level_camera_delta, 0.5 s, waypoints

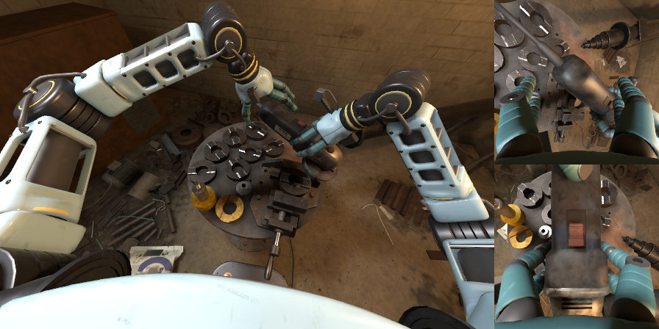R 166 343 332, -38 85 36, 69 0 73, 56, tips 19 -36 131, 19 36 131, -19 41 131, -19 -42 131. L 60 286 395, 45 86 24, 89 -45 -7, 112, tips 19 66 131, 19 -66 131, -19 -66 131, -19 67 131. Base. Head 9 54. Camera 1338, 0 81 58, 100 0 0

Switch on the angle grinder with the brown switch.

R500495497500500500486t500528492i501458484m501456486r501544487 L500499499500500500500t500500500i500500500m500500500r500500500 B500500500 E499499
